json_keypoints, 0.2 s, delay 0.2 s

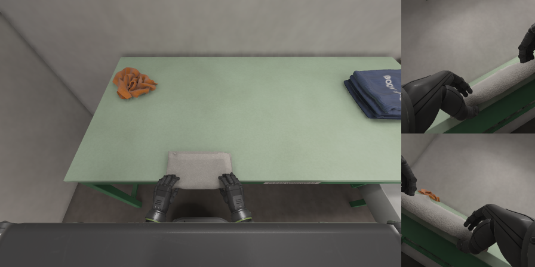R 284 -77 816, 67 31 -67, 71 0 71, 30, tips 13 17 105, 18 59 106, 3 60 105, -10 60 103, -23 75 92. L 281 89 816, 67 -31 -67, -71 0 -70, 28, tips 13 -18 104, 18 -58 105, 3 -60 106, -11 -60 102, -23 -59 91. Base. Head 0 57. Camera 120 0 1411, 54 0 -84, 0 -100 0
{"right": {"points": [202.8, -114.5, 896.3, 265.8, -77.4, 797.9, 301.2, -77.5, 833.2], "thumb": [12.9, 16.8, 104.6], "index": [17.8, 59.1, 105.6], "middle": [3.4, 59.5, 105.4], "ring": [-10.3, 59.6, 102.5], "little": [-23.2, 75.4, 91.6]}, "left": {"points": [200.3, 126.4, 896.8, 263.8, 89.2, 799.0, 297.9, 89.4, 832.9], "thumb": [13.0, -18.3, 104.4], "index": [18.0, -58.3, 105.2], "middle": [3.3, -59.8, 105.5], "ring": [-10.5, -60.1, 102.1], "little": [-23.0, -59.4, 91.5]}, "base": [0.0, 0.0, 0.000], "head": [0.000, 0.999]}

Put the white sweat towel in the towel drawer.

{"right": {"points": [205.2, -114.4, 899.5, 273.5, -77.4, 806.4, 298.4, -77.4, 831.3], "thumb": [13.0, 23.6, 104.7], "index": [17.9, 49.3, 105.7], "middle": [3.4, 51.0, 105.6], "ring": [-10.3, 50.2, 102.1], "little": [-22.8, 75.1, 91.3]}, "left": {"points": [203.4, 126.4, 900.2, 271.7, 89.2, 807.2, 296.3, 89.4, 831.7], "thumb": [12.1, -24.7, 104.5], "index": [18.0, -50.3, 105.3], "middle": [3.3, -51.1, 105.2], "ring": [-10.6, -52.5, 102.2], "little": [-23.1, -51.5, 91.5]}, "base": [0.2, 0.2, 0.000]}
